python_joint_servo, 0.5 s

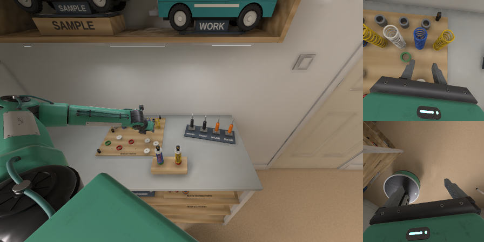R joints 12 78 -16 125 -102 93 -142, 414 -428 145, 0 0 -100, 0 -100 0, 110. L joints 78 81 -106 110 46 -51 -108, 535 525 54, 45 20 -87, 40 -92 0, 47. Torso joints 662. Base. Head 31 41. Camera 126 43 661, 64 38 -66, 51 -86 0
right.servo_j([0.203, 1.354, -0.284, 2.185, -1.788, 1.630, -2.482])
right.gripper.move(0.110)
left.servo_j([1.358, 1.418, -1.851, 1.921, 0.807, -0.892, -1.876])
left.gripper.move(0.047)
torso.move(0.662)
base.move(0.000, 0.000, 0.000)
head.move(0.535, 0.722)

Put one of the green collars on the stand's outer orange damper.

right.servo_j([0.203, 1.354, -0.285, 2.184, -1.788, 1.630, -2.483])
left.servo_j([1.349, 1.473, -1.837, 1.837, 0.882, -0.799, -2.014])
head.move(0.532, 0.723)
